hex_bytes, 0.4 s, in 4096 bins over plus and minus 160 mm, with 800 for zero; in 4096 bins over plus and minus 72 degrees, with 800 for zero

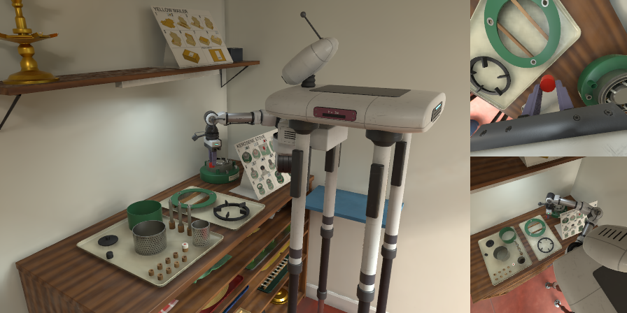R -121 577 1672, 0 100 -1, -43 1 91, 28. Base. Camera 1613, -1 31 95, 100 2 0

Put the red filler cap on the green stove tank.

465B548397F67FD89BFFD800800800
